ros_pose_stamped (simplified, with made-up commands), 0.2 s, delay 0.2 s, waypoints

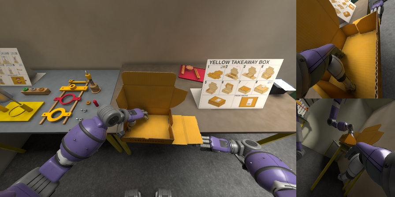R 306 -291 714, 15 63 -76, 17 74 65, 62, tips 15 8 124, 21 85 125, 4 86 125, -13 86 122. L 415 50 795, 4 -2 -100, -59 81 -4, 96, tips 15 14 122, 21 -106 124, 4 -105 126, -13 -106 122. Base. Head -1 50. Camera 158 -1 1319, 65 -1 -76, -1 -100 0
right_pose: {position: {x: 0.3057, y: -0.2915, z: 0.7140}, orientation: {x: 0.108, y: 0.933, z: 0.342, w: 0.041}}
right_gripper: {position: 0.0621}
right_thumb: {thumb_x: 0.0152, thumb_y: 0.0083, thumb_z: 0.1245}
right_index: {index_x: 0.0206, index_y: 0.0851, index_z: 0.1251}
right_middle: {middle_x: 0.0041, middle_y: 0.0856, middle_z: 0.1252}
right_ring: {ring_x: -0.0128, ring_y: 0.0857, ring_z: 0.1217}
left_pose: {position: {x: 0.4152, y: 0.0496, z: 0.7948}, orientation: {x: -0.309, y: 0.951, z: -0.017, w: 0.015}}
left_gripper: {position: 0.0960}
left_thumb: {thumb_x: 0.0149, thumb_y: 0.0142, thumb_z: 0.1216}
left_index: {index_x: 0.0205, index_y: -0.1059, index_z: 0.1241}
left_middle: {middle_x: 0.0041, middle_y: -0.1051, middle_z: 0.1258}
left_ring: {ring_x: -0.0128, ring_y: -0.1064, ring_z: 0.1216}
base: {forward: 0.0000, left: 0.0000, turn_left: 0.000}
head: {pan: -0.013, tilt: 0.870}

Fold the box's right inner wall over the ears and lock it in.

right_pose: {position: {x: 0.3108, y: -0.2846, z: 0.7200}, orientation: {x: 0.110, y: 0.933, z: 0.341, w: 0.040}}
right_gripper: {position: 0.0627}
right_thumb: {thumb_x: 0.0154, thumb_y: 0.0081, thumb_z: 0.1245}
right_middle: {middle_x: 0.0040, middle_y: 0.0861, middle_z: 0.1252}
right_ring: {ring_x: -0.0132, ring_y: 0.0868, ring_z: 0.1218}
left_pose: {position: {x: 0.4127, y: 0.0519, z: 0.7811}, orientation: {x: -0.304, y: 0.953, z: -0.014, w: 0.009}}
left_gripper: {position: 0.0905}
left_thumb: {thumb_x: 0.0147, thumb_y: 0.0080, thumb_z: 0.1232}
left_index: {index_x: 0.0205, index_y: -0.1058, index_z: 0.1242}
left_middle: {middle_x: 0.0041, middle_y: -0.0971, middle_z: 0.1268}
left_ring: {ring_x: -0.0129, ring_y: -0.1065, ring_z: 0.1215}
base: {forward: -0.0003, left: 0.0004, turn_left: 0.000}
